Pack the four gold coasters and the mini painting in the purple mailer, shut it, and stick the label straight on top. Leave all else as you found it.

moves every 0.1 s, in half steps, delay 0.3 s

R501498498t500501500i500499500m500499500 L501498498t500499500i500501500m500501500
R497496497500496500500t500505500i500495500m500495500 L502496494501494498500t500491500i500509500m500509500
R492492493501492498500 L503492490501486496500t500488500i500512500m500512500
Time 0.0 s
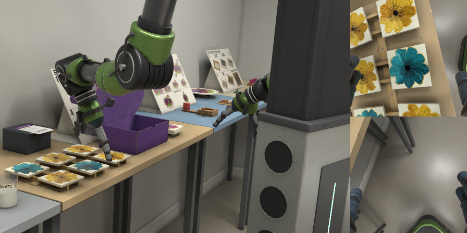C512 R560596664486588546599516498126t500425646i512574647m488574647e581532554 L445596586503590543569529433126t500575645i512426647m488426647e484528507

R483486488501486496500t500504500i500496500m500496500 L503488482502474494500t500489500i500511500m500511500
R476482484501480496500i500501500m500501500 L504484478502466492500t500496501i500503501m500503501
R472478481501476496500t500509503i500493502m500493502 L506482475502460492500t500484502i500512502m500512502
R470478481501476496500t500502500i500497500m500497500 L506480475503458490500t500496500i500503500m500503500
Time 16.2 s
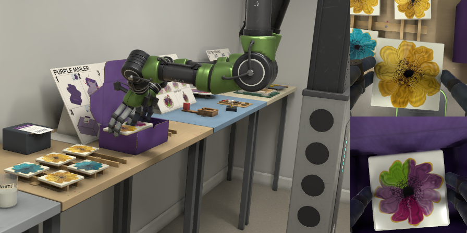C512 R468604679468593516544499590095t500444646i512555647m488555647e574530663 L464590613467593516546501589085t500551645i512449647m488449647e554532555

R503524501
R502512499
hold
hold
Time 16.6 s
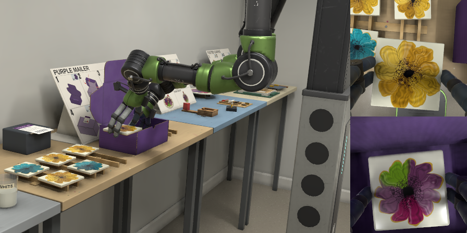C512 R467614680468593516544499590095t500444646i512555647m488555647e569529665 L464590613467593516546501589085t500551645i512449647m488449647e554532555

hold
R502502499t500507500i500494500m500494500
Rt500501500i500500501m500500501
Rt500498500i500502500m500502500
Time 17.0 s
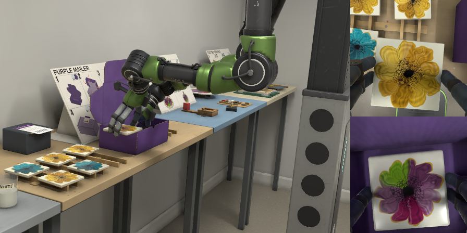C512 R467616680468593517544499590095t500444646i512555647m488556647e569528665 L464590613467593516546501589085t500551645i512449647m488449647e554532555

Rt500497500i500503500m500503500
Rt500496500i500503500m500504500
Rt500492500i500508500m500509500 L503498501
Rm500511500
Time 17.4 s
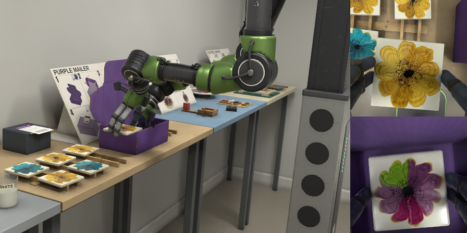C512 R467616680469593517544499590098t500441646i512557647m488557647e568528665 L464590613467593516546500589085t500551645i512449647m488449647e554532555

Rm500511499
Rm500508499
hold
R504490498
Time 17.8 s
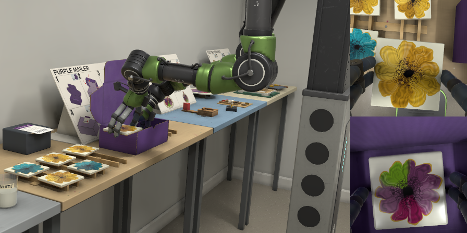C512 R467616680468593517544499590114t500434646i512564647m488565647e568528665 L464590613467593516546501589085t500551645i512449647m488449647e554532555

R504474498i500501499m500497500
R505446497
R513418494m500496501
R520394495m500498500
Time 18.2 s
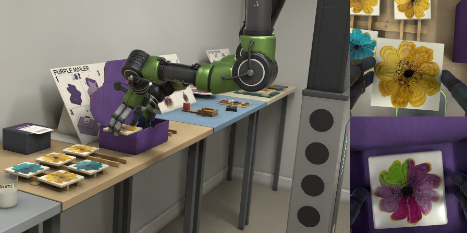C512 R467615680468593516544499590118t500433646i512565647m488571646e569528665 L464590613467593516546501589085t500551645i512449647m488449647e554532555

R527384500
R535390520501500502500 L504498512
R545408549502498504500 L506498535
R552428577503498505500 L508498565
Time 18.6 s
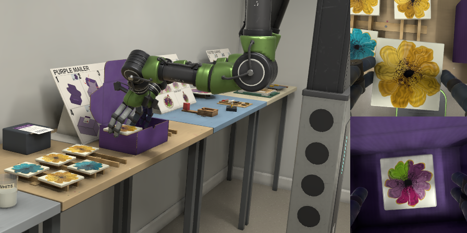C512 R468604679468593516544499590116t500433646i512566646m488567647e575530663 L464590613467593516546500589085t500551645i512449647m488449647e554532555

R557444595504496507500 L513500592
R557454604504496507500 L515500609
R557458605504496507500 L516500617502498499500
R557458604504496507500 L517498619
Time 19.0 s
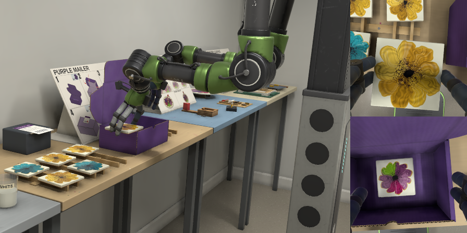C512 R476586688465592517543500590116t500433646i512566646m488566646e583531662 L465590620467593516546501589085t500551645i512449647m488449647e552532556

R558456603504496507500 L517498619
R558456603505496506500 L516498617
R558456603505496506500 L516498617
R552460595504496504500 L516498617
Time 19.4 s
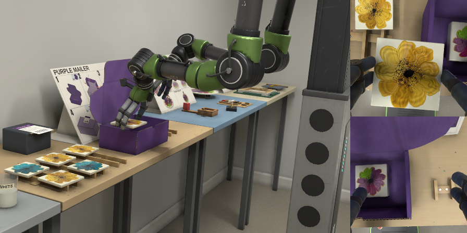C512 R484579704461590517541500591116t500433646i512566646m488566646e586532663 L467590638467593516545501589085t500550645i512449647m488449647e545532560

R546466582503496505500 L516498617
R533476557 L516496608
R521486532 L513496592501498502500
L510496564
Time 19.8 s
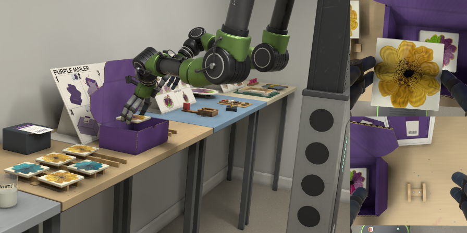C512 R494571724456588518538500592116t500433646i512566646m488566646e585531667 L469591661468593516545500589085t500550645i512449647m488449647e536531570

L505496533
hold
L502498499
L502498499502502499500
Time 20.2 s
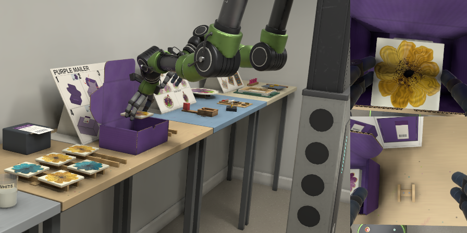C512 R498569730455588518537500593116t500433646i512566646m488566646e584531670 L471591676467593515544501590085t500550645i512449647m488449647e531528581

L502498499
hold
hold
hold
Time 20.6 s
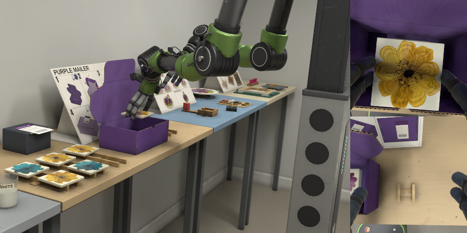C512 R498569730455588518537500593116t500433646i512566646m488566646e584531670 L471591677467593516544500590085t500550645i512449647m488449647e530528582

R500496496 L500496496
hold
hold
hold
hold
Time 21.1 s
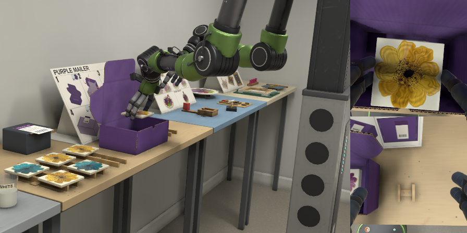C512 R497569730455588518537500593116t500433646i512566646m488566646e584531670 L471590677467593516545500589085t500550645i512449647m488449647e530528582

L497516499
L492536502
L487560505498498501500
L483574506499498503500
L485576505
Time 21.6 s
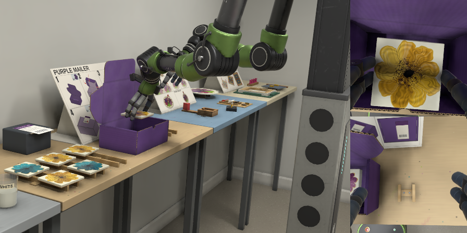C512 R497569730455588518537500593116t500433646i512566646m488566646e584531670 L471591677467593516545500589085t500550645i512449647m488449647e530528582

L487568506
L493554504
L497542499
L501530497
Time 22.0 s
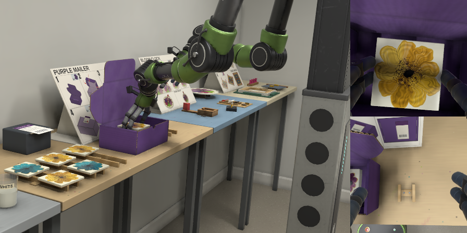C512 R497569730455588518537500593116t500433646i512566646m488566646e584531670 L468605679466593515544501590085t500550645i512449647m488449647e527526586

L502522495
hold
L503504496
hold
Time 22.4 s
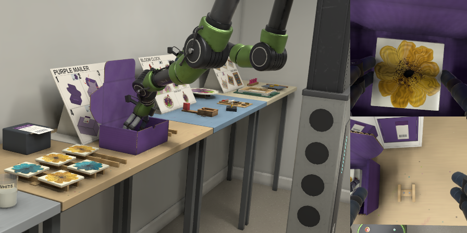C512 R497569730455588518537500593116t500433646i512566646m488566646e584531670 L467612679466593515544501590085t500550645i512449647m488449647e524524590

hold
Lt500493500i500506500m500506500
R501498497 Lt500501500i500501500m500501500
Lt500502500i500499500m500499500
Lt500503500i500497500m500498500
Lt500504500i500496500m500496500
Lt500510500i500492500m500492500
